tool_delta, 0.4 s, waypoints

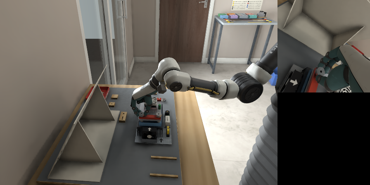R 0 514 685, 0 100 0, -99 0 17, 12, tips 17 32 124, 24 62 126, 5 57 124, -10 42 56, -22 42 51. Base. Camera 1466, -1 52 85, 100 2 0

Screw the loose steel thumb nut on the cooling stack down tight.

R501500500500500500488t507525489i497484494m500493496r500501500l500500500 B500500500
